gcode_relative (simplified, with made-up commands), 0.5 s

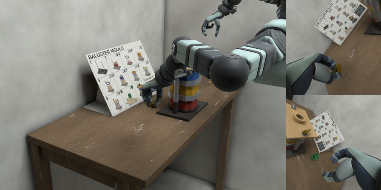R 433 -291 322, 0 0 -100, 94 34 0, 38, tips 12 14 105, 20 64 105, 5 64 106, -8 34 55. L 409 326 163, 3 -1 -100, -99 15 -4, 10, tips 13 -27 104, 20 -51 105, 5 -49 105, -8 -35 48. Base. Camera -103 1221 598, 49 -79 -36, -85 -53 0

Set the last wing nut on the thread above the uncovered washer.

T1 G91 G1 X0.0 Y0.0 Z0.0 A0.0 B0.0 C0.0 S38.1
T2 G91 G1 X17.4 Y-117.8 Z62.3 A0.3 B-0.2 C-10.5 S0.0
T2 M100 (ring) 0.0 -1.0 -0.9
